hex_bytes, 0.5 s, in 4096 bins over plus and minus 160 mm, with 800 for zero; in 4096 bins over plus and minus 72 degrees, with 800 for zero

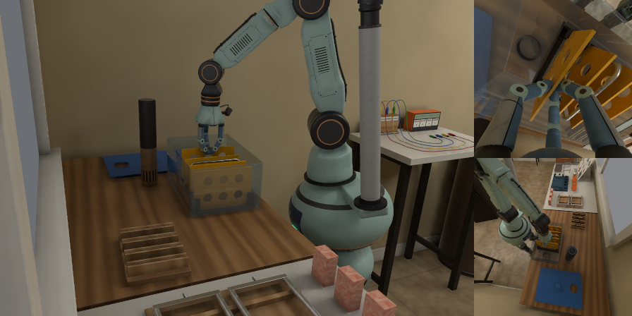R -75 415 1258, -2 100 0, 35 1 -94, 0, tips 0 -9 146, 5 5 146, -5 5 146. Base. Camera 553, 1 33 94, 100 -4 0

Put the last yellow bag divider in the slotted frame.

7E07FE8BD7FE820801BD880079F85385983A87F7A283587F800800800
